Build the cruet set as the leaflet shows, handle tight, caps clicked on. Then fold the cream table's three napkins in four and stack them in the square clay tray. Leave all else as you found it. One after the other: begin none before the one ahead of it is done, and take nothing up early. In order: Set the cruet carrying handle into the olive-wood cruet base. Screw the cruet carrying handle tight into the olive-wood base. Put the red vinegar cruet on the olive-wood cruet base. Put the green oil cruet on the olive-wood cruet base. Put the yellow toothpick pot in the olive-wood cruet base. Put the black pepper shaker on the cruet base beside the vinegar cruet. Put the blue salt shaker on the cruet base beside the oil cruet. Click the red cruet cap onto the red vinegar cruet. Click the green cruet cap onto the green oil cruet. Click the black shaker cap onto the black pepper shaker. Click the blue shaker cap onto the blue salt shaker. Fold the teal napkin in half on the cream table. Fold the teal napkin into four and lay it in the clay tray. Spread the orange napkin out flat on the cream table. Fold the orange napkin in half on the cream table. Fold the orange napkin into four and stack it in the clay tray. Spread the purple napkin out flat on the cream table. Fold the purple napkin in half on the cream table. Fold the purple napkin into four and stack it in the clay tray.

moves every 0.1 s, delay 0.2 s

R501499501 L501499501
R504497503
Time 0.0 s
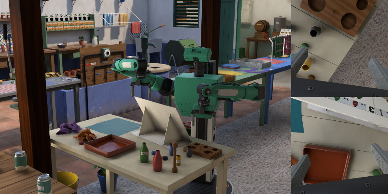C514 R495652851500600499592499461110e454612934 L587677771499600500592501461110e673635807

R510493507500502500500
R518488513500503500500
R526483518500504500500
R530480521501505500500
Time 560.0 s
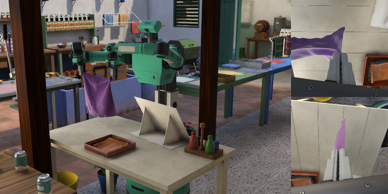C514 R380632947509599496545500589002e370610999 L443632916501600500562500421002e531578886

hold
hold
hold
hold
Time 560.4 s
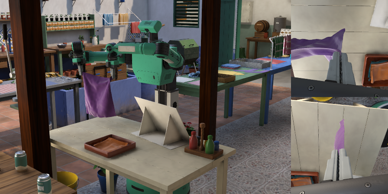C514 R380632947509599496545500589002e370610999 L443632916501600500562500421002e531578886

R502500497502498505500e502490491 L507500501
R504501493504495510500e503483488 L513501502500500501500
R508502486503491508500e505479481 L520502503500496501500
R512502480501489504500e506481479 L523503504500491501500
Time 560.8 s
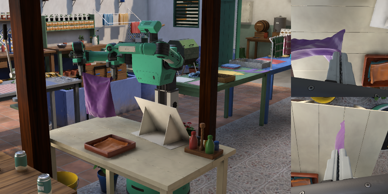C514 R380633946505600498543500590002e370608999 L444632916501600500562499421002e532578886

R513504478500488501500e506486480 L524505506500488500500
R513502477500488500500e507486479 L523503507500488500500
R513504478500487500500e507493478 L522503508500488499500
R514504478499487500500e508498475 L522503507500488499500
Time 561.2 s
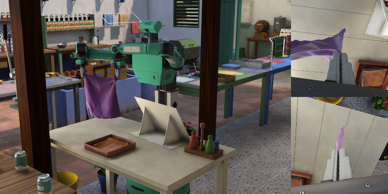C514 R384634938500600500529500596002e372601999 L453634918499600500571500430002e539578884

R516503477499488500500 L521503507500488500500
R517502476499488500500 L521504507500487500500
R518503476500488500500 L520503507500487500500
R518504477500488500500 L519503507500488500500
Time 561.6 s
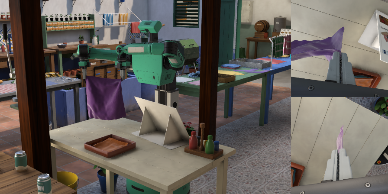C514 R390636929500600500511500599002e375598999 L461636921500600500582500443002e545577883

R518504477500488500500 L519503507500488500500
R519503477499487500500 L519503507500488500500
R521503476499487500500 L518503506500488500500
R522503476500488500500 L517504506500488500500
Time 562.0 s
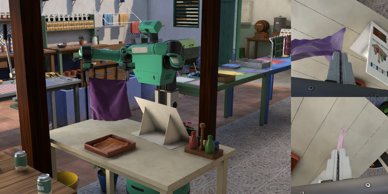C514 R398638918500600500493500600002e380599999 L469637923500600500591500459002e551576882

R522503476500488500500 L516504506500487500500e511497499
R523504476499488500500 L516503506500487500500
R524504477499487500500 L516503506500488500500
R525504477500487501500 L515503506500488500500
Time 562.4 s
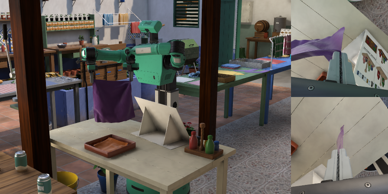C514 R406639908500600500475500597002e386599999 L476639925500600500597500476002e556575881

R525503476500488501500 L514503505500488500500
R526503476499488500500 L514503504500487500500
R527503477499488500500 L514504504500487500500
R527503477499488500500 L513504504500488499500
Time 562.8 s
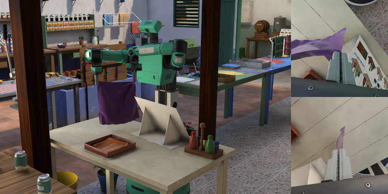C514 R417641897500600501459499591002e394599988 L482641927500600500600500494002e561574881

R528503477500488500500 L512503503500488500500
R529503478500487500500 L512503503500488500500
R530503478499487500500 L512503503500488500500
R529503479499488500500 L511503502500488500500e509498501
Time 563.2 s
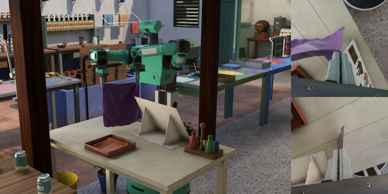C514 R428643887500600501443499582002e405600978 L487643928500600500599500512002e565575881

R527503481499489500500 L509503502500489500500
R524502484499490500500 L507502502500490500500
R518501489499493500500 L505502502500492500500
R512500493500495500500 L504501501500495500500
